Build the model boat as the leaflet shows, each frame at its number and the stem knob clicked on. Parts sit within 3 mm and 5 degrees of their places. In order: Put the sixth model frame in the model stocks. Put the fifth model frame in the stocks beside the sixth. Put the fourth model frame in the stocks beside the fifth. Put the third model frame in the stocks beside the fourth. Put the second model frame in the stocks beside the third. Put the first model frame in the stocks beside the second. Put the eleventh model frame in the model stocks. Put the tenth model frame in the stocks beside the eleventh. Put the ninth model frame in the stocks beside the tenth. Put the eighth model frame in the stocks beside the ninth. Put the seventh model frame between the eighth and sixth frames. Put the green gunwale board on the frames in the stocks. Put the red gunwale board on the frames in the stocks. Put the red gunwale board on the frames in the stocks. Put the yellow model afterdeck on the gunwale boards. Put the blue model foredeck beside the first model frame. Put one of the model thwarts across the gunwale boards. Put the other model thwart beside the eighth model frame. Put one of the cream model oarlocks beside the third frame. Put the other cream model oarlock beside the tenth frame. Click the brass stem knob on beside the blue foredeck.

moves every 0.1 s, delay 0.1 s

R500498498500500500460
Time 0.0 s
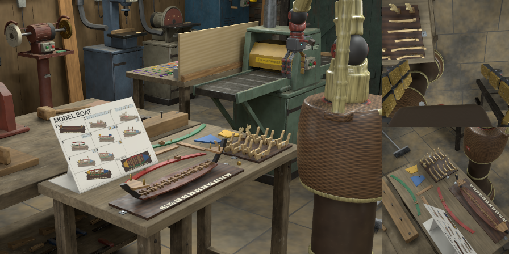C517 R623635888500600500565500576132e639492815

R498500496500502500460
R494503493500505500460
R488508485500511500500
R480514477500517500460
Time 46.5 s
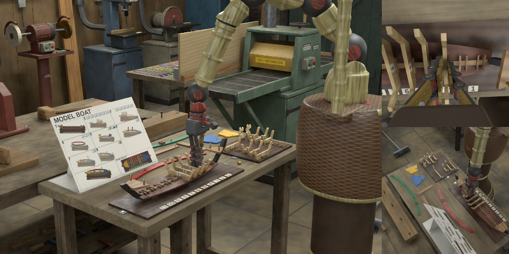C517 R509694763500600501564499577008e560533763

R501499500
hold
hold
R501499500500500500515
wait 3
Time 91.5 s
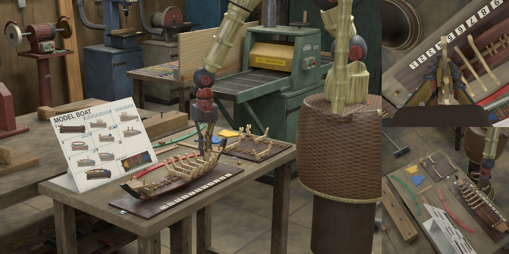C517 R513676743501600501405501470008e573519753

R460498466499484501500
R459499467499484501500
R458500468499484501500
R458502469499484501500
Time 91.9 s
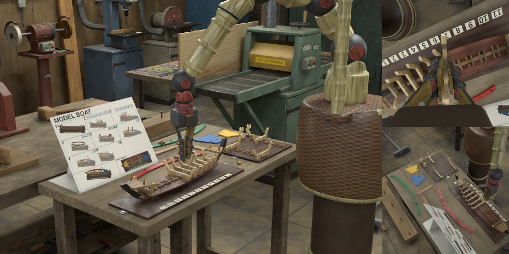C517 R495676729501600500415501448008e565527745

R458504471500485501500
R458509473500485501500
R460514474499486502500
R468520481499489502500
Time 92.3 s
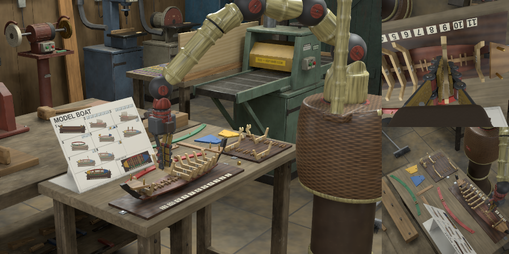C517 R476679716501600501429501429008e556541738

R479523488499493502500
R491521494499496501500
R498514498
R502506501500500501500
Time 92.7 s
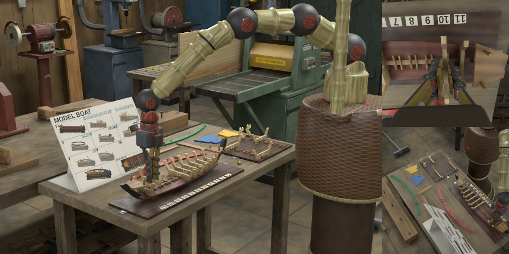C517 R467689711501600500437500423008e550556735

hold
hold
hold
hold
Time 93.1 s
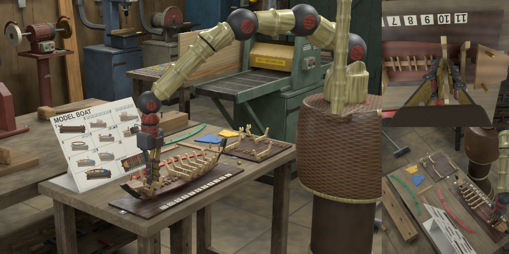C517 R467690711500600500436500423008e549558735

hold
hold
R502497500
hold
hold
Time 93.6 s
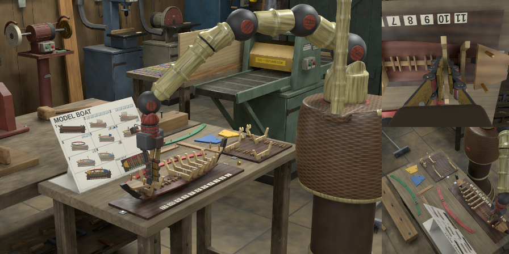C517 R467690711500600500436500423008e549558735

R502498500
hold
R502499500
R502501501
R502503501
R502503500
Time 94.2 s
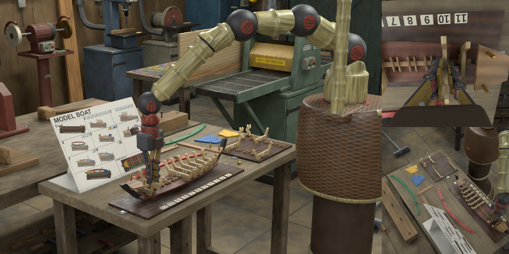C517 R467691711500600500436500423008e549558735

R501503500
R501502500500500501500
R502503500
R502503500
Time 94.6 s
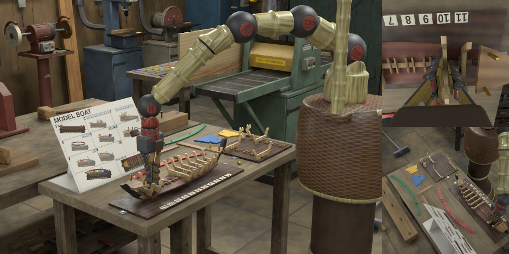C517 R467693711500600500436500423008e549560735

R502502500
R502499500
hold
R502498501
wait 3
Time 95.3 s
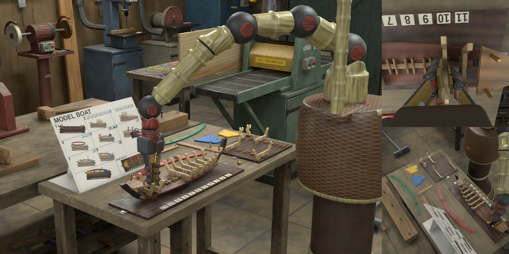C517 R467694711499600500436500423008e549560735

R502498500500500500515
hold
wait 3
R501498500
hold
